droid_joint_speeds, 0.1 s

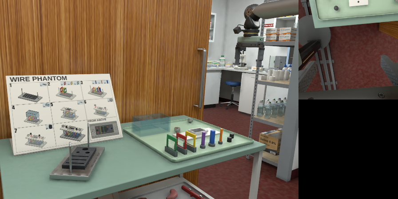R joints 73 4 -12 90 1 86 -85, 85 -423 1195, 0 0 -100, 0 -100 0, 110. Torso joints 477. Base. Camera 1108 355 1242, -52 -83 -19, -85 53 4

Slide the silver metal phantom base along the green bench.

[0.00, 0.00, 0.00, 0.00, 0.00, 0.00, 0.00, 0.00, 0.000, 0.000, 0.000, 0.00]
